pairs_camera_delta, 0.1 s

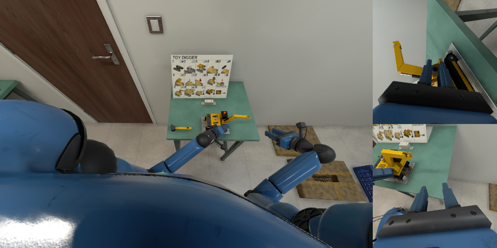R 470 47 690, -25 -31 92, 94 -29 16, 38. L 244 20 778, 71 -30 64, -51 42 76, 18. Base. Camera 761, 0 -49 -87

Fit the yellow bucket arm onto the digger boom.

R: position x=+0 y=+0 z=+0 | L: position x=+0 y=+0 z=+0 grip=+8 | base forward=+0 left=+0 turn_left=+0.0
